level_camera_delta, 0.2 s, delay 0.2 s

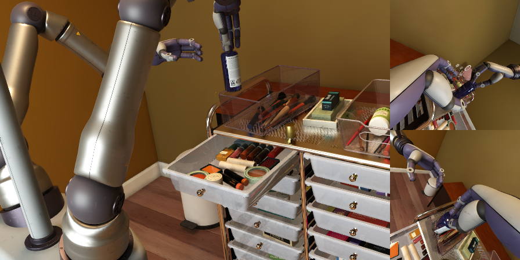R 47 298 1245, 2 100 0, 8 0 100, 12, tips 16 35 137, 23 63 138, 6 65 138, -12 57 133. L -72 324 1334, 58 8 -81, -81 5 -58, 72, tips 17 -7 137, 27 -96 138, 6 -96 138, -16 -96 134. Camera 550, -6 39 92, 99 14 0

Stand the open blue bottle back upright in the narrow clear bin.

R519514528501500501488t501514496i499491497m500494497r500500500 L493499510500500500500t500500500i500501500m500500500r500499500
